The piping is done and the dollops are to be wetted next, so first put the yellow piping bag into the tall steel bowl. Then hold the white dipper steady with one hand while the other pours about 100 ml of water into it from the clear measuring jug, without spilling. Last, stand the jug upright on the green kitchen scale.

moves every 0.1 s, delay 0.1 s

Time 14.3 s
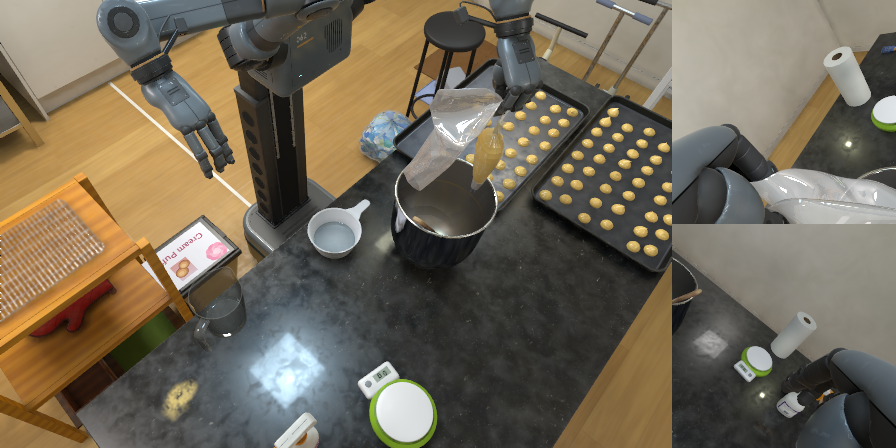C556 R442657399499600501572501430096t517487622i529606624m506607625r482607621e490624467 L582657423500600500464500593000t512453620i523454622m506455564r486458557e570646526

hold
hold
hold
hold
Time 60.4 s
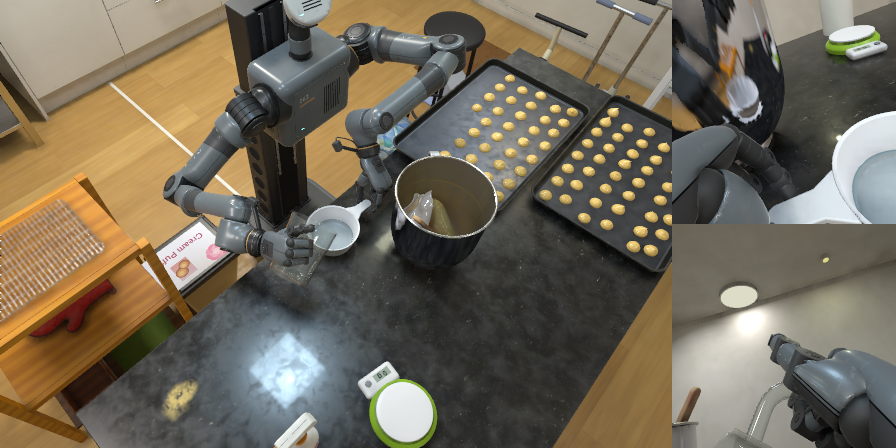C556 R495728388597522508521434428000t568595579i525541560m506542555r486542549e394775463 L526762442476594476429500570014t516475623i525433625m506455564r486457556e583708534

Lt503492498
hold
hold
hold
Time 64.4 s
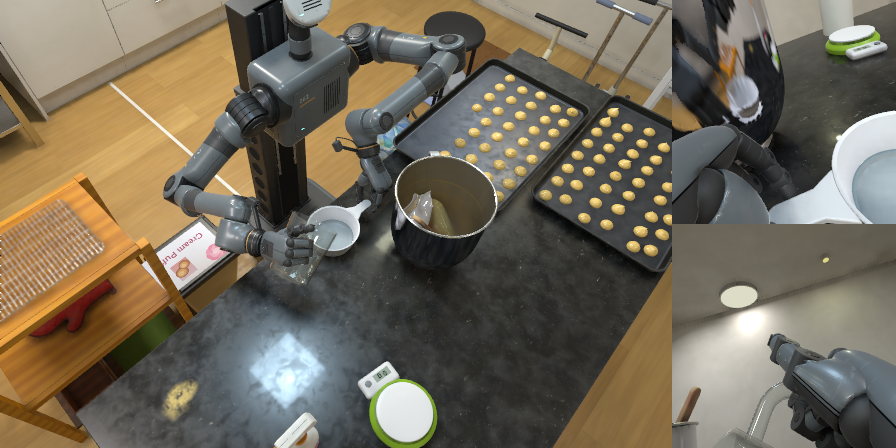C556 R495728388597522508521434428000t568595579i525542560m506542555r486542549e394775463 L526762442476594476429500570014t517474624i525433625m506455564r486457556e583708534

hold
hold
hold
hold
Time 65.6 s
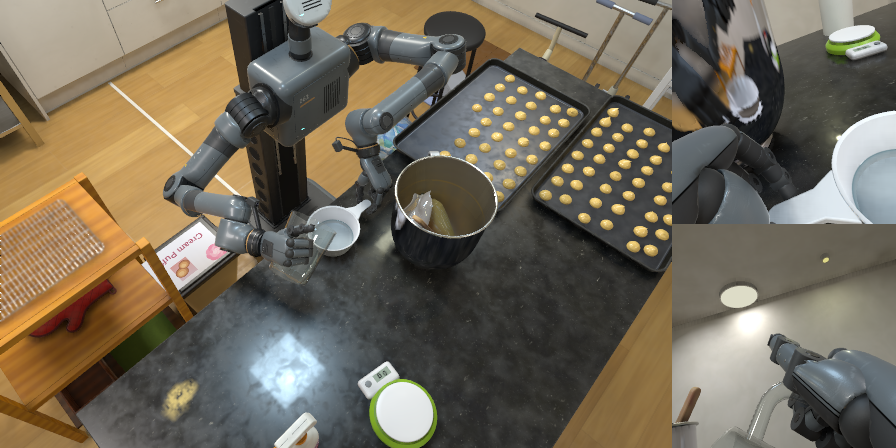C556 R495728388597522508521434428000t568595579i525542560m506542555r486542549e394775463 L526762442476594476429500570014t517474624i525433625m506455564r486457556e583708534

hold
hold
hold
hold
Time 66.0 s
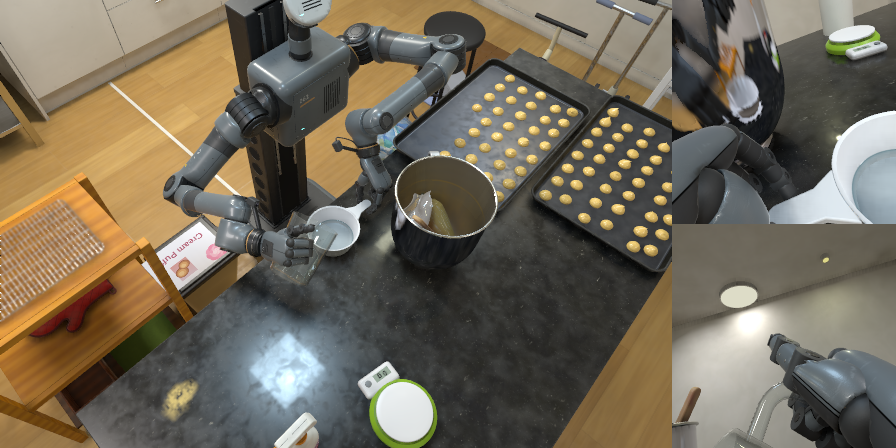C556 R495728388597522508521434428000t568595579i525542560m506542555r486542549e394775463 L526762442476594476429500570014t517474624i525433625m506455564r486457556e583708534

hold
hold
hold
hold
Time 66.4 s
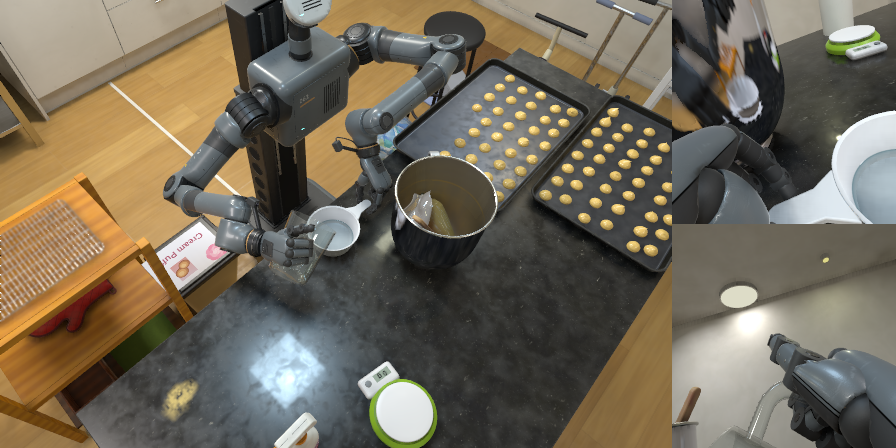C556 R495728388597522508521434428000t568595579i525542560m506542555r486542549e394775463 L526762442476594476429500570014t517474624i525433625m506455564r486457556e583708534

hold
hold
hold
hold
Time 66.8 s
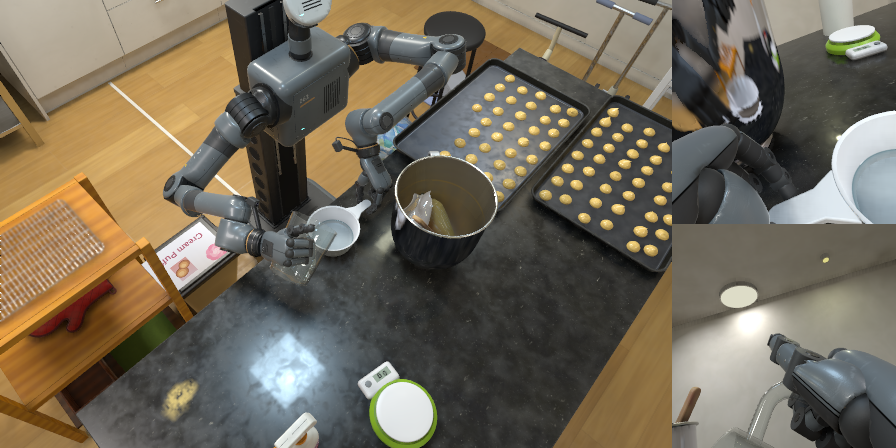C556 R495728388597522508521434428000t568595579i525542560m506542555r486542549e394775463 L526762442476594476429500570014t517474624i525433625m506455564r486457556e583708534

hold
hold
hold
hold
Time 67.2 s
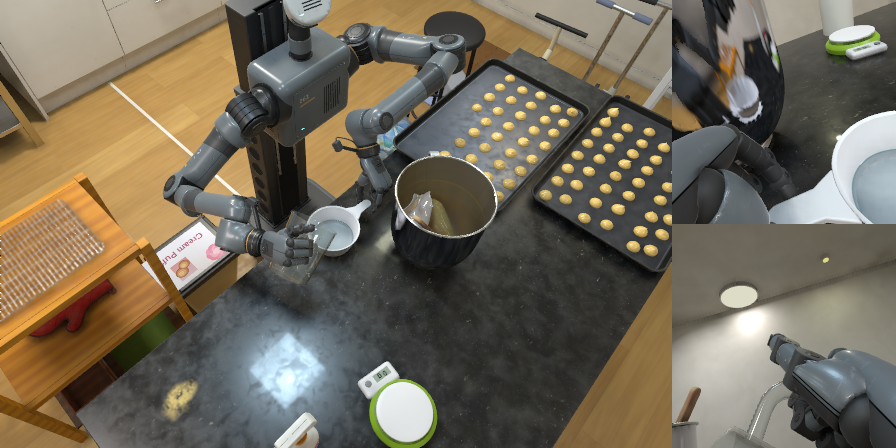C556 R495728388597522508521434428000t568595579i525542560m506542555r486542549e394775463 L526762442476594476429500570014t517474624i525433625m506455564r486457556e583708534

hold
hold
hold
hold
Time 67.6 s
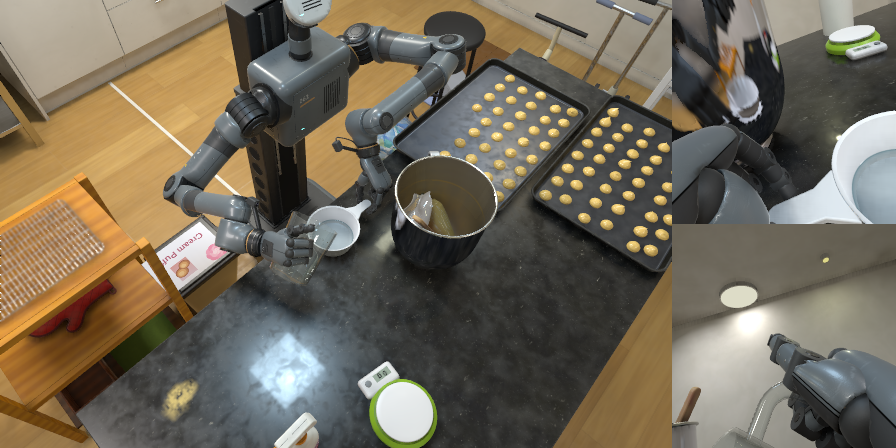C556 R495728388597522508521434428000t568595579i525542560m506542555r486542549e394775463 L526762442476594476429500570014t517474624i525433625m506455564r486457556e583708534

hold
hold
hold
hold
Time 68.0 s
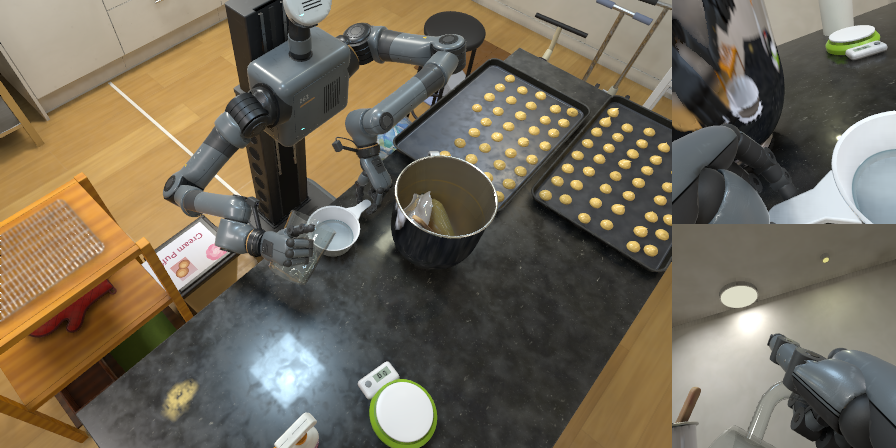C556 R495728388597522508521434428000t568595579i525542560m506542555r486542549e394775463 L526762442476594476429500570014t517474624i525433625m506455564r486457556e583708534

hold
hold
hold
hold
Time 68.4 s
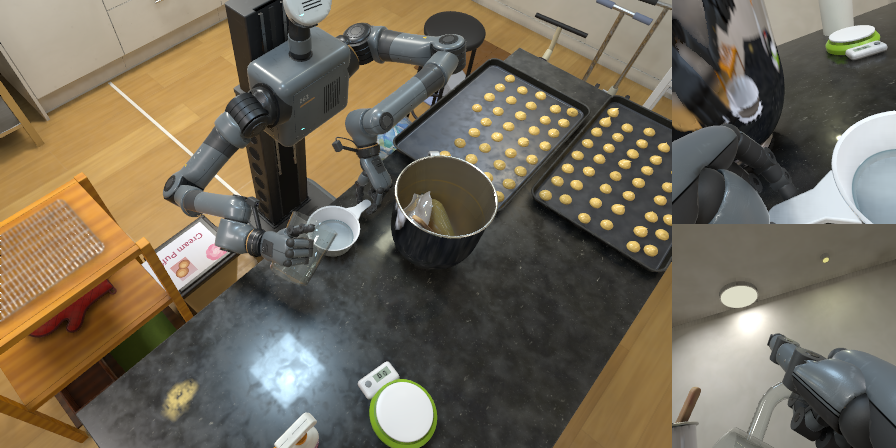C556 R495728388597522508521434428000t568595579i525542560m506542555r486542549e394775463 L526762442476594476429500570014t517474624i525433625m506455564r486457556e583708534

hold
hold
hold
hold
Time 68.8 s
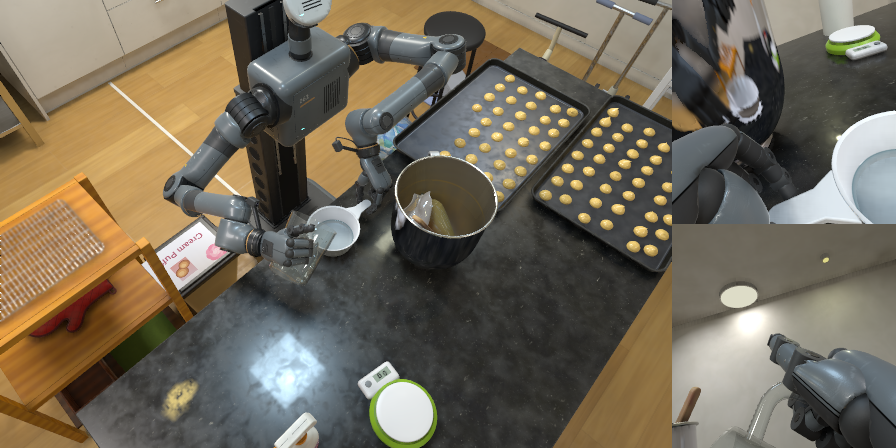C556 R495728388597522508521434428000t568595579i525542560m506542555r486542549e394775463 L526762442476594476429500570014t517474624i525433625m506455564r486457556e583708534

hold
hold
hold
hold
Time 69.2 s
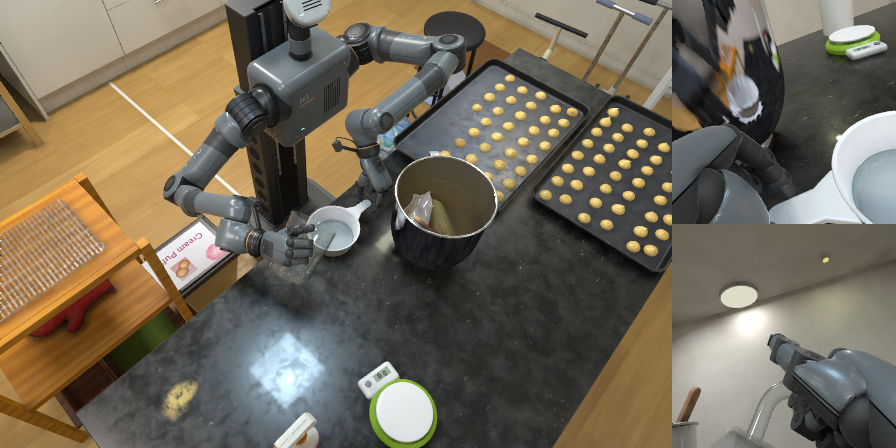C556 R495728388597522508521434428000t568595579i525542560m506542555r486542549e394775463 L526762442476594476429500570014t517474624i525433625m506455564r486457556e583708534

hold
hold
hold
hold
